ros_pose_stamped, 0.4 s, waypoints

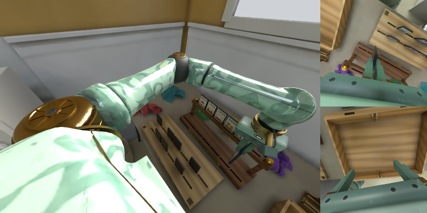R 352 -355 981, 1 0 -100, 1 -100 0, 110. L 453 36 1023, -2 0 -100, -12 99 0, 7. Base. Camera 107 66 1407, 45 58 -68, 79 -61 0
right_pose: {position: {x: 0.3516, y: -0.3551, z: 0.9815}, orientation: {x: 1.000, y: 0.003, z: 0.004, w: 0.001}}
right_gripper: {position: 0.1096}
left_pose: {position: {x: 0.4528, y: 0.0362, z: 1.0233}, orientation: {x: 0.061, y: -0.998, z: -0.001, w: 0.008}}
left_gripper: {position: 0.0067}
base: {forward: 0.0000, left: 0.0000, turn_left: 0.000}

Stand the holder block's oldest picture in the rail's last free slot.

right_pose: {position: {x: 0.3517, y: -0.3553, z: 0.9813}, orientation: {x: 1.000, y: 0.003, z: 0.003, w: 0.001}}
left_pose: {position: {x: 0.5210, y: 0.0090, z: 1.0176}, orientation: {x: 0.438, y: -0.899, z: -0.002, w: 0.006}}
left_gripper: {position: 0.0000}
